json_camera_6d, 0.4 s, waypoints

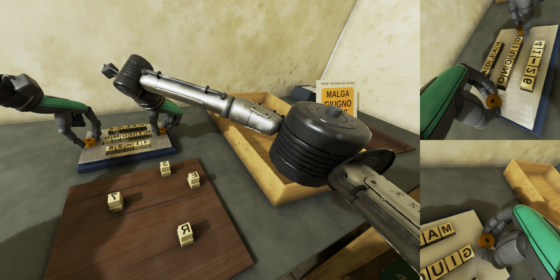R -152 -34 519, -22 75 63, 48 -48 74, 21, tips 15 28 124, 25 64 125, 7 63 125, -10 43 56, -22 42 51. L -333 -2 444, 5 84 54, -35 52 -78, 21, tips 16 -28 124, 24 -64 126, 5 -64 125, -10 -43 56, -22 -42 50. Base. Head -13 14. Camera 328, 8 -81 -58
{"right": {"position": [-0.152, -0.034, 0.519], "rotation": [-0.848, -0.463, 0.256, 0.482, -0.477, 0.735], "gripper": 0.021, "thumb": [0.015, 0.028, 0.124], "index": [0.025, 0.064, 0.125], "middle": [0.007, 0.063, 0.125], "ring": [-0.010, 0.043, 0.056], "little": [-0.022, 0.042, 0.051]}, "left": {"position": [-0.333, -0.002, 0.444], "rotation": [0.935, 0.147, -0.321, -0.350, 0.519, -0.780], "gripper": 0.021, "thumb": [0.016, -0.028, 0.124], "index": [0.024, -0.064, 0.126], "middle": [0.005, -0.064, 0.125], "ring": [-0.010, -0.043, 0.056], "little": [-0.022, -0.042, 0.050]}, "base": [0.000, 0.000, 0.000], "head": [-0.230, 0.245]}

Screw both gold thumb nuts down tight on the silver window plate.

{"right": {"position": [-0.154, -0.037, 0.517], "rotation": [-0.865, -0.446, 0.231, 0.451, -0.488, 0.748], "gripper": 0.021, "thumb": [0.014, 0.027, 0.124], "index": [0.025, 0.065, 0.125], "middle": [0.007, 0.064, 0.125], "ring": [-0.011, 0.043, 0.056], "little": [-0.022, 0.042, 0.051]}, "left": {"position": [-0.334, -0.001, 0.444], "rotation": [0.947, 0.126, -0.295, -0.316, 0.520, -0.793], "gripper": 0.022, "thumb": [0.016, -0.026, 0.124], "index": [0.024, -0.065, 0.126], "middle": [0.005, -0.066, 0.125], "ring": [-0.010, -0.044, 0.056], "little": [-0.021, -0.041, 0.051]}, "base": [0.000, 0.000, 0.000], "head": [-0.231, 0.245]}
